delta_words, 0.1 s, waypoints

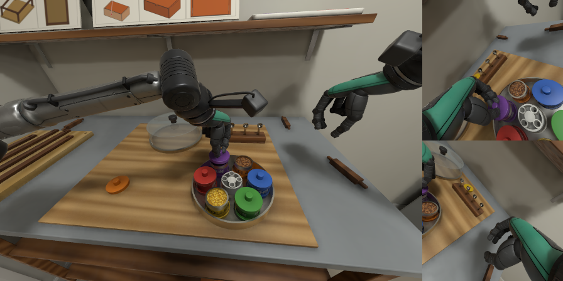R 279 183 298, 0 100 1, -25 -1 97, 23, tips 15 27 124, 23 66 125, 6 66 125, -10 40 66, -22 39 60. L 13 238 292, 0 100 0, -42 0 -91, 7, tips 15 -34 125, 24 -56 125, 6 -56 126, -10 -43 56, -22 -42 51. Base. Camera 329, -2 58 82, 100 4 0

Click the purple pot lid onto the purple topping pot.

R left 1 close 1t500500500i500500500m500500500r500500500l500500500 L down 13 near 1 tipaway 0 close 7t501485495i499507497m500507497r501501501l501501501 B500500500
